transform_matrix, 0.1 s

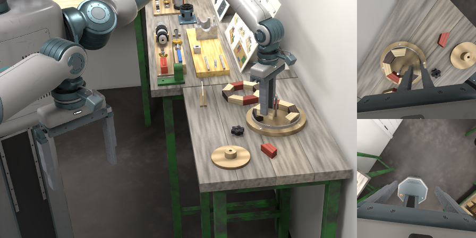R 442 -8 1080, 0 0 -100, 0 -100 0, 128. L 258 710 875, 0 0 -100, 25 -97 0, 25. Base. Camera 1359 -376 1760, -71 48 -51, 59 81 -6
right matrix: 1.000 0.000 -0.002 0.442 0.000 -1.000 -0.002 -0.008 -0.002 0.002 -1.000 1.080; gripper: 0.128
left matrix: 0.967 0.253 0.000 0.258 0.253 -0.967 0.000 0.710 0.000 0.000 -1.000 0.875; gripper: 0.025
base: 0.000 0.000 0.000

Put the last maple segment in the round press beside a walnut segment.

right matrix: 1.000 0.000 -0.001 0.442 0.000 -1.000 -0.001 -0.008 -0.001 0.001 -1.000 1.080
left matrix: 0.968 0.252 0.000 0.256 0.252 -0.968 0.000 0.711 0.000 0.000 -1.000 0.859; gripper: 0.000
